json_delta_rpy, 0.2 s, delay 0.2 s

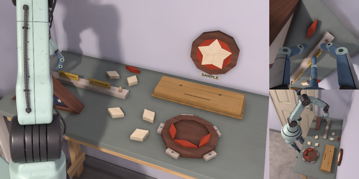R 291 410 960, 8 9 -99, 92 39 11, 44, tips 0 -30 146, 26 14 147, -26 15 146. Base. Camera -283 -524 1621, 62 51 -59, 64 -77 1

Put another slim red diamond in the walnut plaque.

{"arm": {"position": {"x": -7.4, "y": 6.7, "z": -14.5}, "rotation": {"roll": -1.0, "pitch": 0.8, "yaw": -0.4}}}
